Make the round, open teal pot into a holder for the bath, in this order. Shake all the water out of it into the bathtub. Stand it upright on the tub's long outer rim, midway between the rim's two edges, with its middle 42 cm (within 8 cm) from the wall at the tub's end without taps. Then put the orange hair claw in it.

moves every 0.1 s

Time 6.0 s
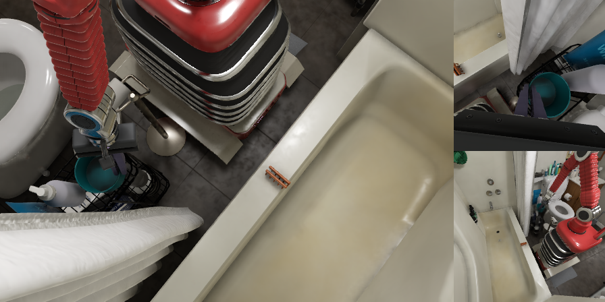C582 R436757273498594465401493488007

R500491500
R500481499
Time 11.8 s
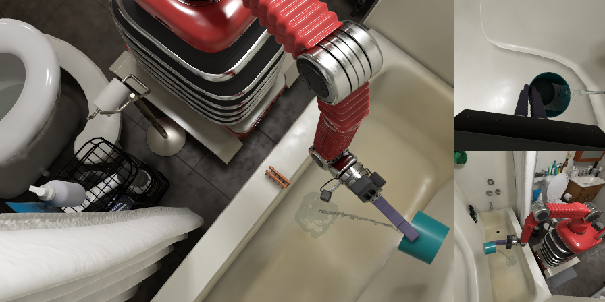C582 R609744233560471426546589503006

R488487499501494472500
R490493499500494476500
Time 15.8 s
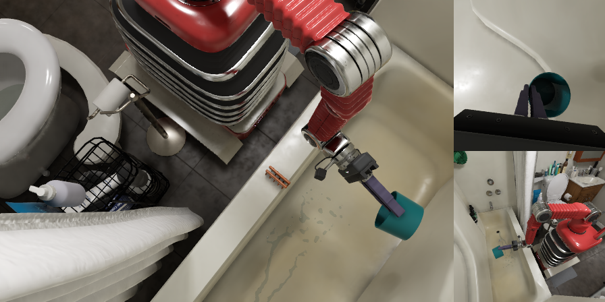C582 R609764248567503426492600496006

R502511530495494536500
R500513533495492535500
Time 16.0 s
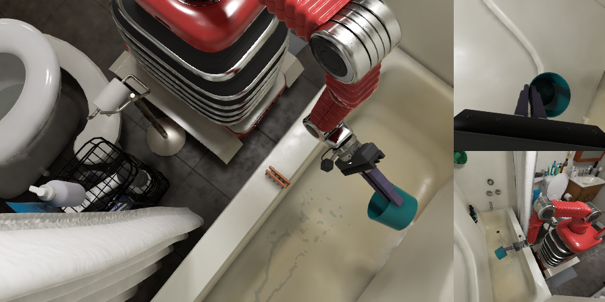C582 R609767255568518428466594492006

R497515535495490534500
R495518537495487534500
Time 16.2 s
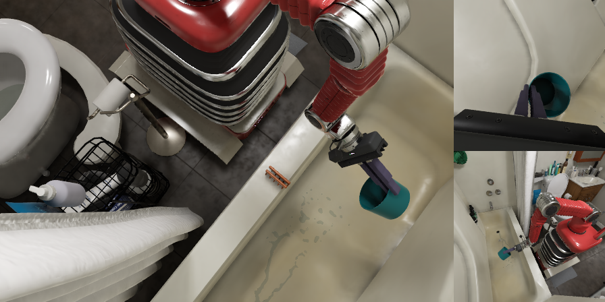C582 R608771262567532433445582485006

R492519540495485533500
R489521542495483532500
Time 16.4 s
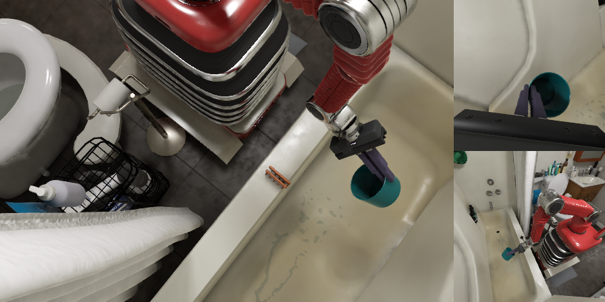C582 R607775271565546439429566475006

R487522544496482532500
R484523545496480531500
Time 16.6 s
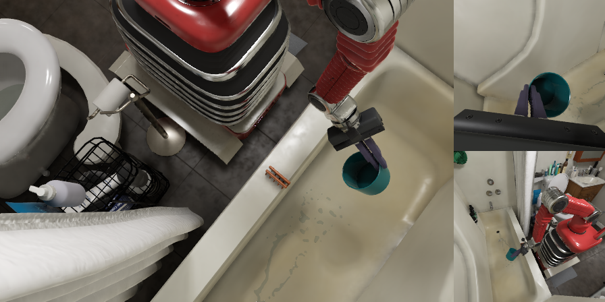C582 R604780280560559446420548463006

R481524547497478529500
R478526548497477528500
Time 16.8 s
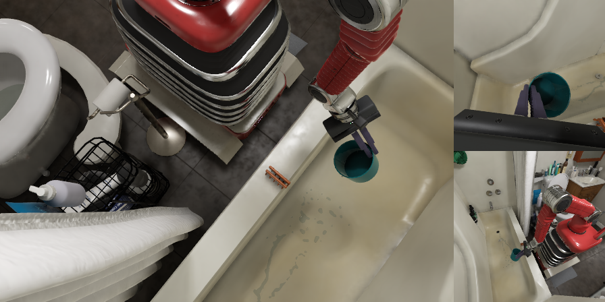C582 R599786290555570454419530449006

R476526549498475527500
R473527549499474526500
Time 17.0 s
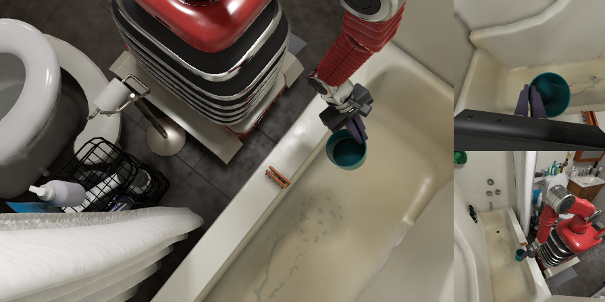C582 R594792301548579462426514434006

R471529548500473525500
R470531547500473523500
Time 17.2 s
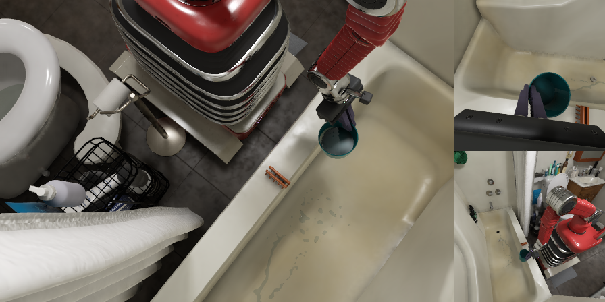C582 R588798311540587471439501421006

R469534546501474520500
R473535540501479515500
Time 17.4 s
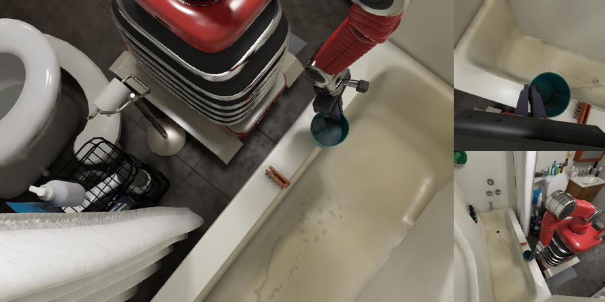C582 R582806321532592478455494411006

R480534531501488508500
R487530522501495503500
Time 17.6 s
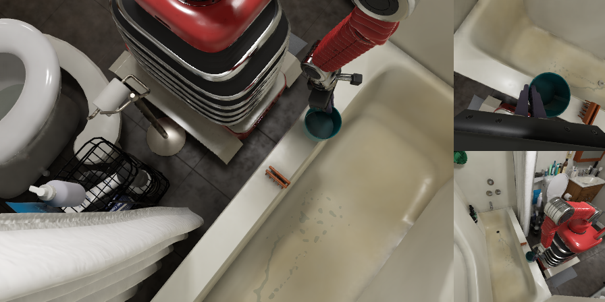C582 R578813327529594481462493408006

R492525515500498500500
R495517508
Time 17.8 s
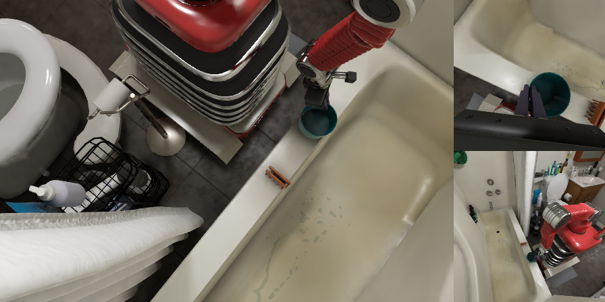C582 R577818329529594481463493407006

R498507503500499500500
hold
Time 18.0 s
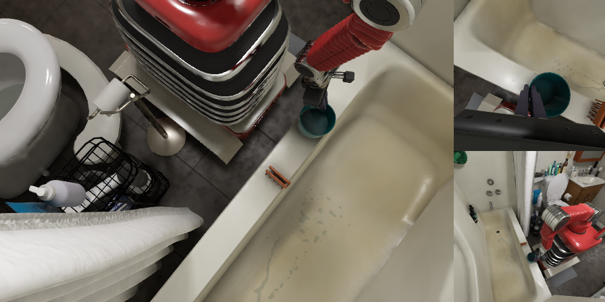C582 R577820330529594482464493407006

R500498500500500500500
hold
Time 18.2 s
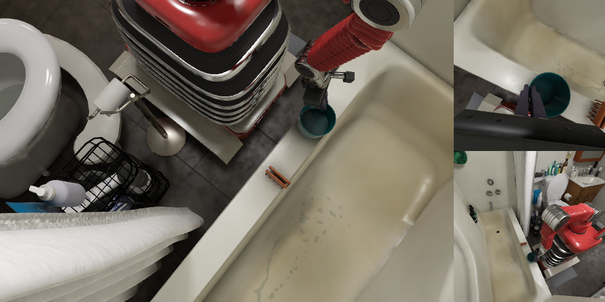C582 R576819330529594482463493407006

hold
R500500499
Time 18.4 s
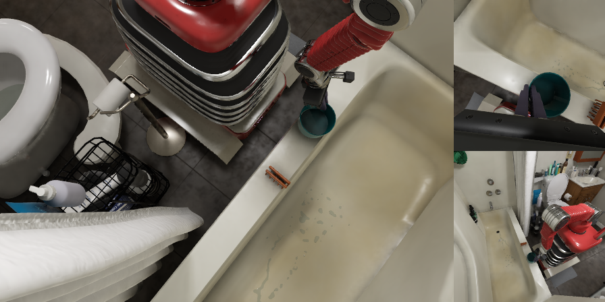C582 R576819330530594481463493407006

R501502498
R501503497
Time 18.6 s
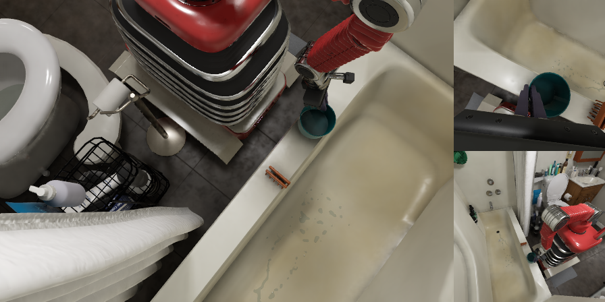C582 R577820329530594482463493407006

R501504497
R501504498
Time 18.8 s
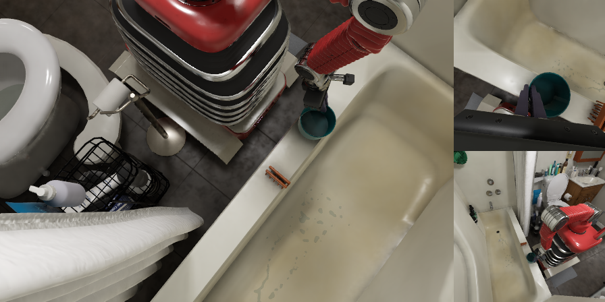C582 R577822328529594482463493407006

R500504499
R500504499
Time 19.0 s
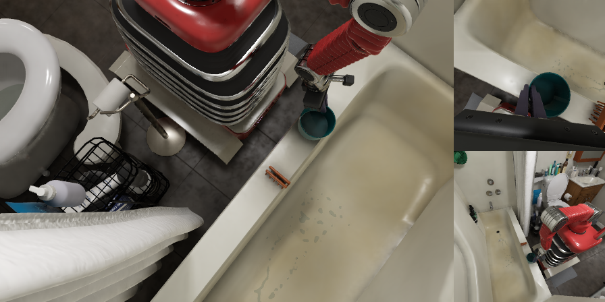C582 R577823328529594482463493407006

R500504499
R500504500
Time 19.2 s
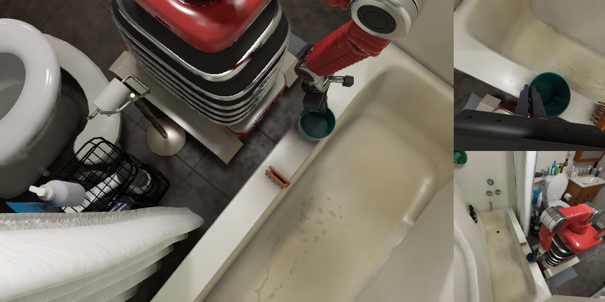C582 R577824328529594481463493407006

R500505501
R500498501
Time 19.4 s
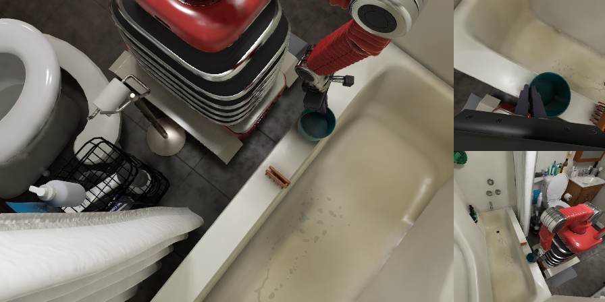C582 R577824328529594481463493407006

hold
hold
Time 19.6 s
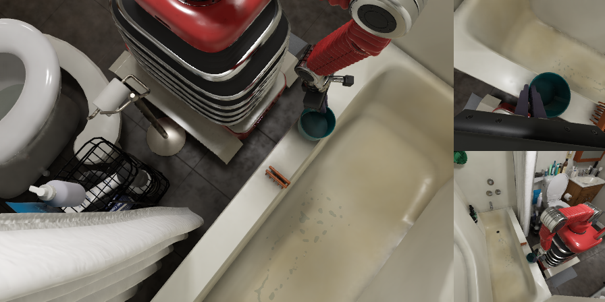C582 R577824328530594482463493407006

R499499500
hold
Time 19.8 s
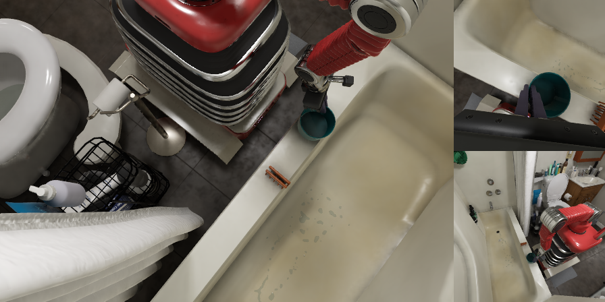C582 R577824328530594482463493407006

hold
R500499500500500500516
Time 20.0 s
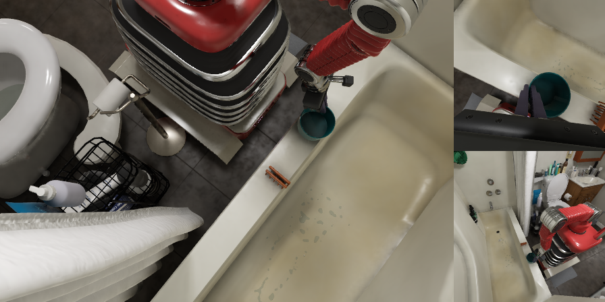C582 R577823328530594482463493407006

hold
hold
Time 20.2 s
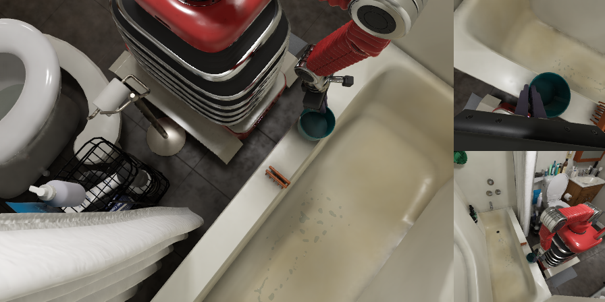C582 R577824328530594482463493407011

hold
hold
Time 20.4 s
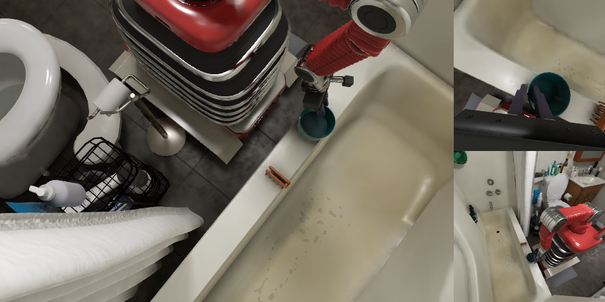C582 R577824328530594482463493407022

hold
R498492501
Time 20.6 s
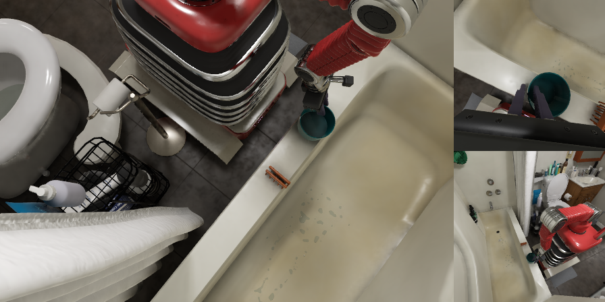C582 R577823328529594482463493407022

R495482503
R490470504
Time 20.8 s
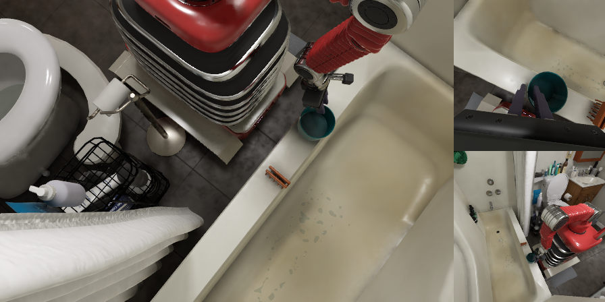C582 R576819329530594482463493407022

R485461503500501500500
R479464493500504499500
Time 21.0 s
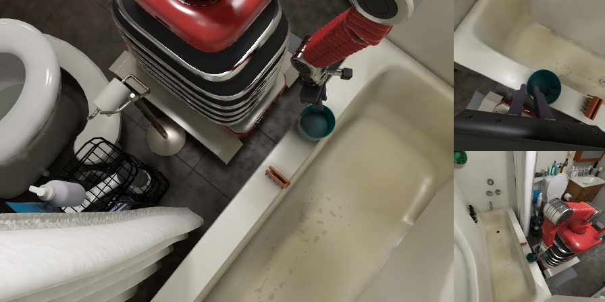C582 R572810329530594481462493408022

R474476478501508499500
R470487466501510498538
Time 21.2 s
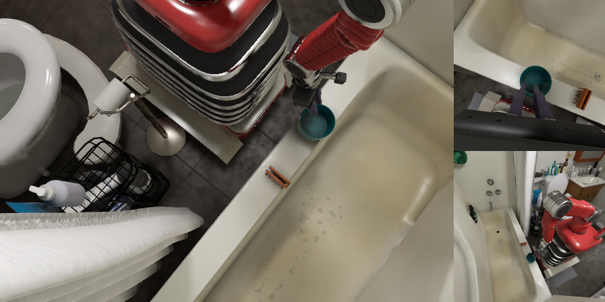C582 R566806324529593480456495410022

R469494460501511497500
R469498458501510496500
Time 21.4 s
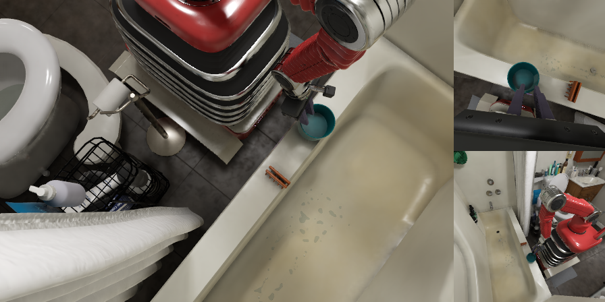C582 R559806315530593478449497414029

R470499457501509496500
R470499458501508497500
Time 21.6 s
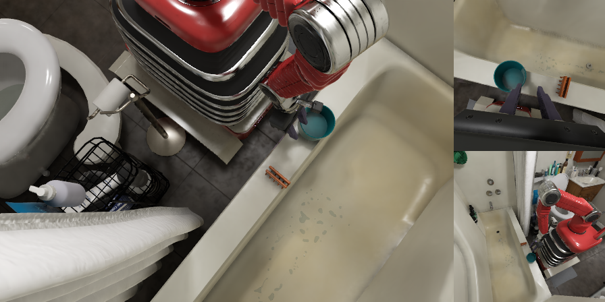C582 R553806306532592477444499417047

R470499458500508497500
R472500459499507497500
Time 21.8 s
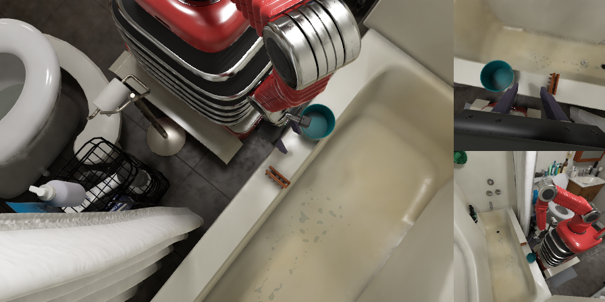C582 R547806297533591476439501421060

R475503462499506498500
R479507465499505500500
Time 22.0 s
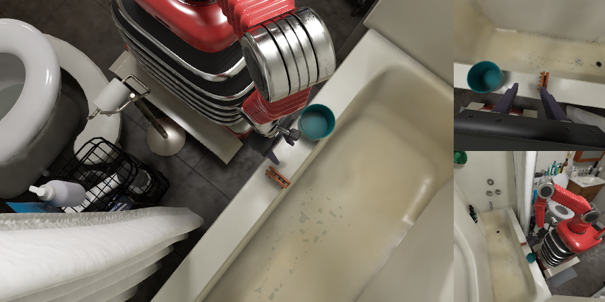C582 R542807289533591474436501423060

R483510471499504501500
R488511478499503500500
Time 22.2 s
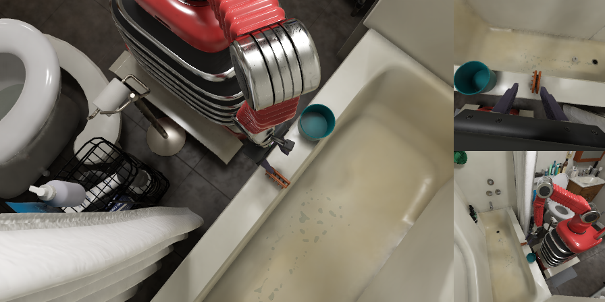C582 R538809283532591473435500424060

R491510483499503500500
R494507489
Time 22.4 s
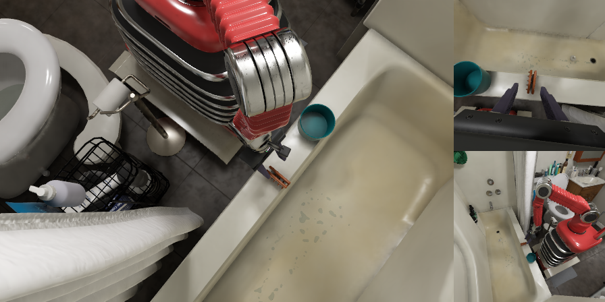C582 R537812280531591472433500426060

R498502495
R500499499
